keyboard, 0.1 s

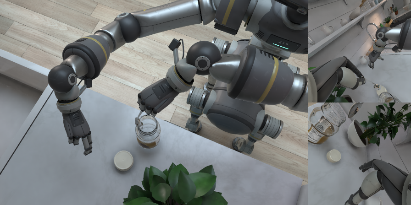R -224 872 243, -27 93 -24, 57 -5 -82, 81, tips 12 -9 104, 20 87 105, 6 88 106, -8 34 55, -18 33 50. L -25 710 283, -24 97 -5, 81 23 54, 0, tips 13 -34 104, 14 -44 105, 5 -38 52, -8 -35 47, -18 -35 43. Camera 1935, 0 93 38, 100 0 0

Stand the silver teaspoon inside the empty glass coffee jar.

L> d11 w7
